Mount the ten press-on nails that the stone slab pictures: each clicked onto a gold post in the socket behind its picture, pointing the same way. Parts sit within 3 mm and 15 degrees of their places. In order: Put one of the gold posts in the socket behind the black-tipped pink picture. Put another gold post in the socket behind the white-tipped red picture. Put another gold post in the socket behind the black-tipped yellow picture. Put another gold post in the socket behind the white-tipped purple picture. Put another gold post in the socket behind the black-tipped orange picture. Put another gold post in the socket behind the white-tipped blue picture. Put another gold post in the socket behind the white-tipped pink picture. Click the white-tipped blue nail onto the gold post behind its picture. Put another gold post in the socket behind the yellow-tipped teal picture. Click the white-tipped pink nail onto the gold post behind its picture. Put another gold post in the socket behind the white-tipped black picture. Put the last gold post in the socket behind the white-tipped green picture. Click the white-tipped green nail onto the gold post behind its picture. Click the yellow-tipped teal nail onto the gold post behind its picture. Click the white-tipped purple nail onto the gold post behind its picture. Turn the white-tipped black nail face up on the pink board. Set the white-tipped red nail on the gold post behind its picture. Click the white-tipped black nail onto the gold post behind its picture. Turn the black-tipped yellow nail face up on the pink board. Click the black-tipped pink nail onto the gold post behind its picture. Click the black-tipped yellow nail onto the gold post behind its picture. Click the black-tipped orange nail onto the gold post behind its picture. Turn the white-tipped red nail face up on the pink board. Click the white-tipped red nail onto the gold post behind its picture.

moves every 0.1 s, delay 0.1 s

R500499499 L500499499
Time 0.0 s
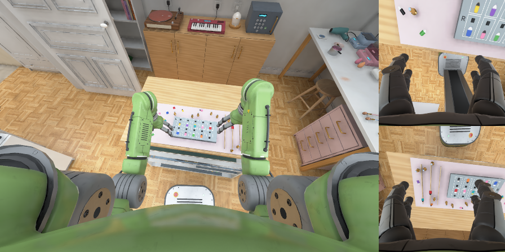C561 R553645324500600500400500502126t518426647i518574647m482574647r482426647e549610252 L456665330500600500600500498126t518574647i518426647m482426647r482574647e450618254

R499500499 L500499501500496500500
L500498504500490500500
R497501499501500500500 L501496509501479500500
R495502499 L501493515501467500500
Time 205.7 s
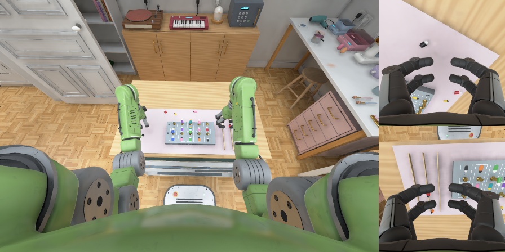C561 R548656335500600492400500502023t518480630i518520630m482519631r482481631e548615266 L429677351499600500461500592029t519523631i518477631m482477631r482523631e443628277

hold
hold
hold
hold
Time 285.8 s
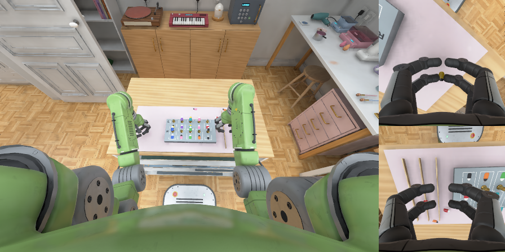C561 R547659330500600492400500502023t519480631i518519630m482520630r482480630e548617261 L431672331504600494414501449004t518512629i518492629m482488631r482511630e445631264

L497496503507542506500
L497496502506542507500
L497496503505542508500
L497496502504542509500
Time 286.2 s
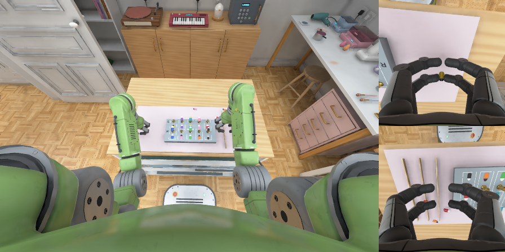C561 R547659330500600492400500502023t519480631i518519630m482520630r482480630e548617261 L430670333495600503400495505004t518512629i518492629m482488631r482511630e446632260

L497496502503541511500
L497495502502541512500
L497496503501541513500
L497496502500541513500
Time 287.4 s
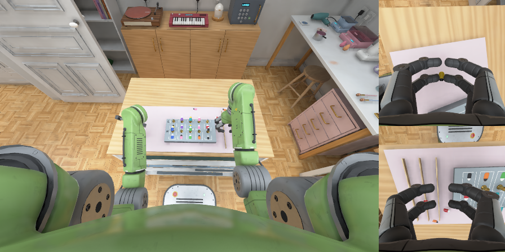C561 R547659330500600492400500502023t519480631i518519630m482520630r482480630e548617261 L424666338465588532537482591004t518512629i518492629m482488631r482511630e449632244

L497497502493531518500
L498498501495523516500
L500502500503512516500
L501506498511504517500
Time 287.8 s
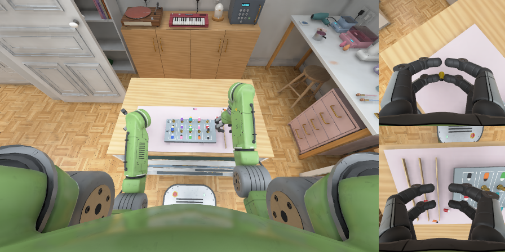C561 R547659330500600492400500502023t519480631i518519630m482520630r482480630e548617261 L423665340456580540568500574004t518512629i518492629m482489631r482511630e449632239

L502511496519500521500
L503513495523500525500
L504515495526501527500
L503515497526501526500
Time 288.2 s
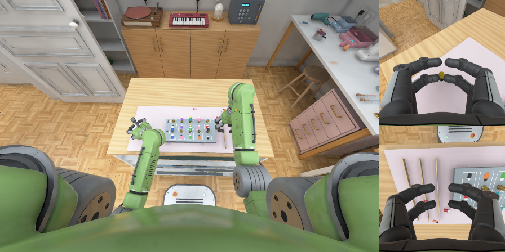C561 R547659331500600492400500502023t519480631i518519630m482520630r482480630e548617261 L424669339435547559568501574004t518512629i518492629m482489631r482511630e445636227

L503514498523501523500
L503511498518500519500
L503512498512500513500
L502512498508500508500
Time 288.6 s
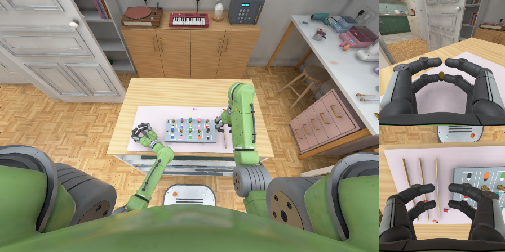C561 R547659331500600492400500502023t519480631i518519630m482520630r482480630e548617261 L425673338427514567568500573004t518512629i518492629m482489631r482511630e443639228

L501508498
hold
hold
hold
L500500499
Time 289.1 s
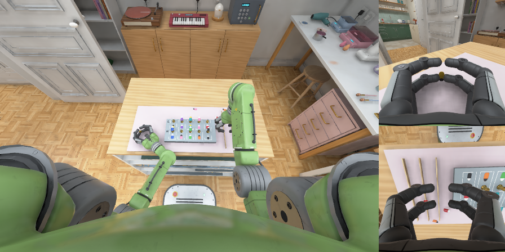C561 R547659331500600492400500502023t519480631i518519630m482520630r482480630e548617261 L425676338427507568568500573004t518512629i518492629m482489631r482511630e444641230

L500501499
L501502499
L501502498
hold
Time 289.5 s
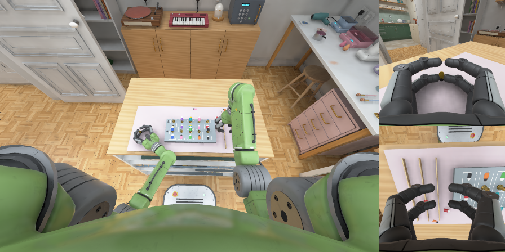C561 R547659331500600492400500502023t519480631i518519630m482520630r482480630e548617261 L425676338427507568568500573004t518512629i518492629m482489631r482511630e444641230

L501501498
L501501497
L501501497
L501501497
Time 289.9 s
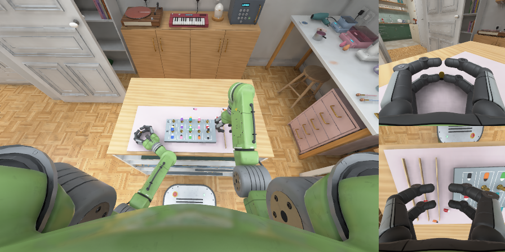C561 R547659331500600492400500502023t519480631i518519630m482520630r482480630e548617261 L426677338427507568568500573004t518512629i518492629m482489630r482511630e443641231

L502501497
L502501497
L502501497
L502501497
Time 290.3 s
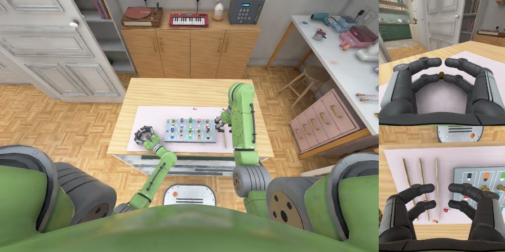C561 R547659331500600492400500502023t519480631i518519630m482520630r482480630e548617261 L426677337427507568568500573004t518512629i518492629m482488630r482511630e443641230

L502500498
L502500498
L502500498
L502500497
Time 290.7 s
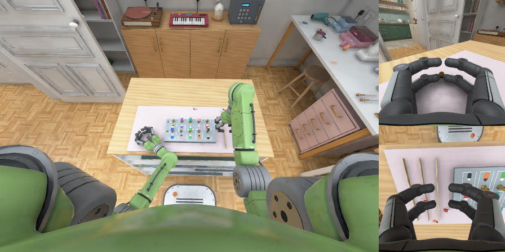C561 R547659331500600492400500502023t519480631i518519630m482520630r482480630e548617261 L427678336427507568568500573004t518512629i518492629m482488630r482511630e443641230

L502500497500500499500
L502500497499500499500
L502500497499500499500
L501500497498500498500
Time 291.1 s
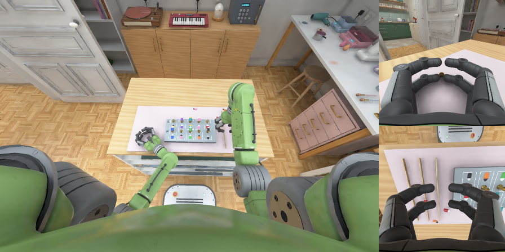C561 R547659331500600492400500502023t519480631i518519630m482520630r482480630e548617261 L428678335427509568568500573004t518512629i518492629m482488630r482511630e442641230

L501501498498500498500
L501501498498500497500
L502500498498500497500
L502500498498500498500
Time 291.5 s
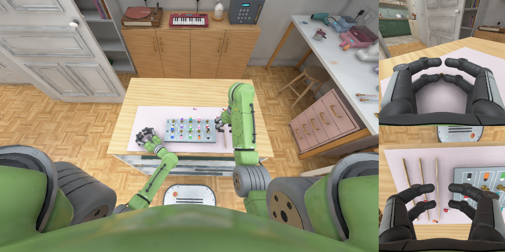C561 R547659331500600492400500502023t519480631i518519630m482520630r482480630e548617261 L429678335428514568568500573004t518512629i518492629m482488630r482511630e442640229

L502500497498500499500
L502500497499500498500
L502499497499500498500
hold
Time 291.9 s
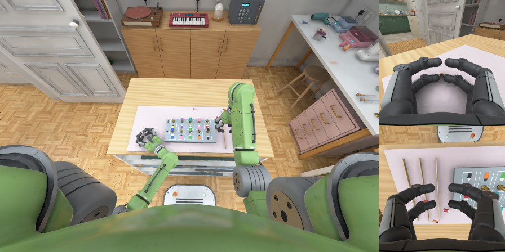C561 R547659331500600492400500502023t519480631i518519630m482520630r482480630e548617261 L429679334428517567568500573004t518512629i518492629m482489630r482511630e441640229

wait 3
Lt500500501i500499501m500502499r500498499
Lt500501501i500497501m500500499r500500499
Lt500501501i500495501m500499500r500502500
Li500496501m500498500
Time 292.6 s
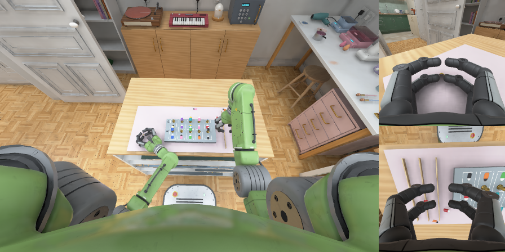C561 R547659331500600492400500502023t519480631i518519630m482520630r482480630e548617261 L429679334428517567568500573007t518512630i518490630m482488630r482512630e441640229

hold
hold
hold
Lt500503500i500497500m500498500r500503500
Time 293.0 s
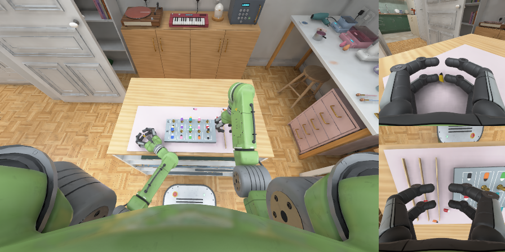C561 R547659331500600492400500502023t519480631i518519630m482520630r482480630e548617261 L429679334428517567568500573009t518513630i518487630m482487630r482513630e441640229

Lt500508500i500492500m500493500r500507500
hold
hold
Lt500501500
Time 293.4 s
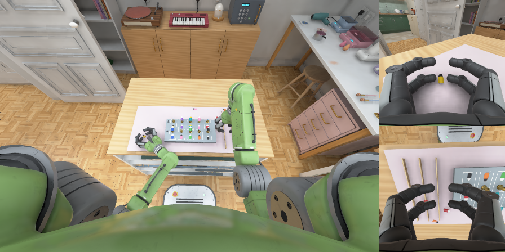C561 R547659331500600492400500502023t519480631i518519630m482520630r482480630e548617261 L429679334428517567568500573024t518520630i518480631m482480630r482519630e441640229

hold
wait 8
L500495499
L499490500499500499500
L496485502492500491500
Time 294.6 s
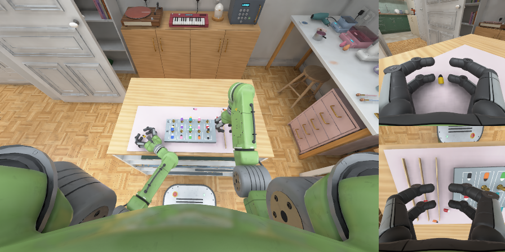C561 R547659331500600492400500502023t519480631i518519630m482520630r482480630e548617261 L429677334428518567568500573025t518520630i518480631m482480631r482520630e441639228

L492482505483499482500
L488476509474499472500
L486472512470500467500
L488473512472501469500
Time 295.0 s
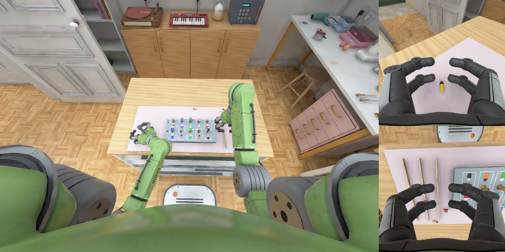C561 R547659331500600492400500502023t519480631i518519630m482520630r482480630e548617261 L425669337441560553567500574025t518520630i518480631m482480631r482520630e446635229

L493480510477501474500r500501500
L499490505487494478500
L504497500495485480500t500501500i500499500m500499500
L508503496499475479500r500501500
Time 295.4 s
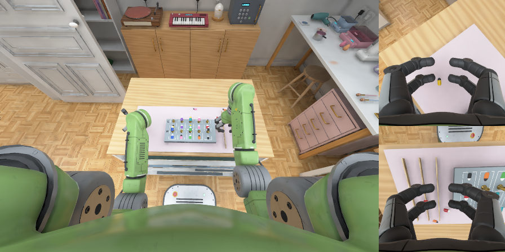C561 R547659330500600492400500502023t519480631i518519630m482520630r482480630e548617260 L424665339462586535560494580025t518520630i518479631m482480631r482521630e449632243

L510504495499469476500t500502500m500498500r500501500
L511506495497465476500i500499500m500499500
L511506496495464477500i500499500m500499500r500501500
L511505496493463479500i500499500m500499500r500501500
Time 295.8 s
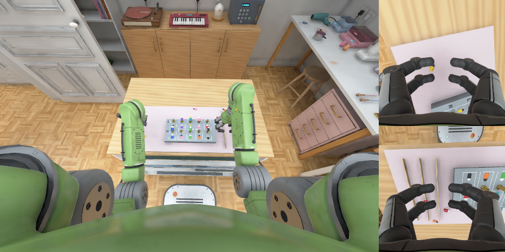C561 R547659331500600492400500502023t519480631i518519630m482520630r482480630e548617261 L429667338478595520520484597028t518522630i518478631m482478631r482521630e449631250

L510505496492463481500t500501500i500499500r500501500
L509505496492468485500r500501500
L507504496492475489500
L504501497495486494500
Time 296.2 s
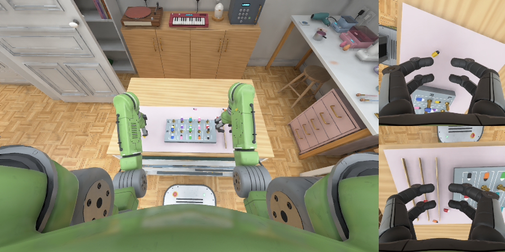C561 R547659330500600492400500502023t519480631i518519630m482520630r482480630e548617260 L434670335498600502466498594030t518523630i518477631m482477631r482523631e447628261

L501500498498494497500
hold
hold
hold
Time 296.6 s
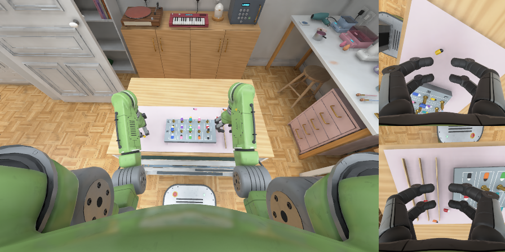C561 R547659330500600492400500502023t519480631i518519630m482520630r482480630e548617261 L434670335500600500460500592030t518523630i518477631m482477631r482523631e446628262

R497500503500497500500 L500500499500495501500t500499500i500501500m500501500r500499500
R493502508500493501500 L499500499500487501500t500497499i500504498m500504498r500496498
R487504516501487501500e497495514 L498500499501474500500t500497500i500502500m500502500r500498500
R481506523501481502500e495494519 L497501499501463500500t500499500i500501500m500501500r500499500e499503500
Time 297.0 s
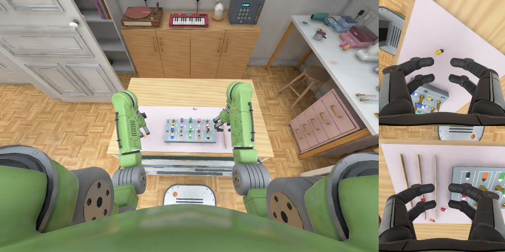C561 R545660334500600492400499493023t519480631i518519630m482520630r482480630e547616264 L433670335500600500444500583025t518521630i518480630m482480630r482520630e446629262

R473508532502474502500e492496528 L496502498501457500500t500498500i500504499m500504499r500497499e500500500
R467509539503469503500 L495502498500455500500t500500501i500500501m500500501r500500501
R464510543503465503500 L495502497500454500500t500499500i500503499m500503499r500497499
R463510544504464503500 L496501498501454500500i500500501m500500501r500499501
